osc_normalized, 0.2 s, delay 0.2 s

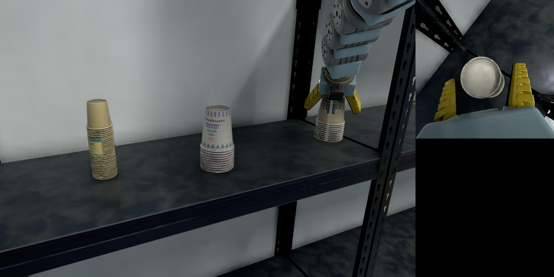R 726 -390 83, 48 -43 -77, -67 -74 0, 92. Camera 80 273 316, 85 -39 -35, -41 -91 0

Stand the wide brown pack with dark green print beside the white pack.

[0.000, -0.004, 0.001, 0.000, 0.000, 0.000, -0.13]
